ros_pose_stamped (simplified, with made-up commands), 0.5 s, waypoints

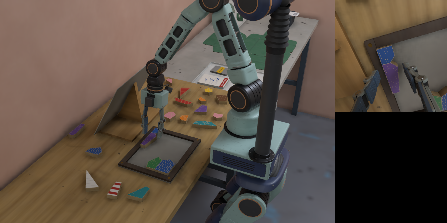R 395 62 47, 0 17 -99, -100 1 0, 56. Base. Camera -345 1352 1086, 39 -75 -54, -89 -46 -1
pose: {position: {x: 0.3949, y: 0.0623, z: 0.0468}, orientation: {x: -0.701, y: 0.708, z: 0.059, w: 0.060}}
gripper: {position: 0.0563}
base: {forward: 0.0000, left: 0.0000, turn_left: 0.000}

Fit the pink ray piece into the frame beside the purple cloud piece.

pose: {position: {x: 0.3774, y: -0.0111, z: 0.0821}, orientation: {x: -0.700, y: 0.709, z: 0.058, w: 0.061}}
base: {forward: -0.0006, left: -0.0003, turn_left: 0.000}
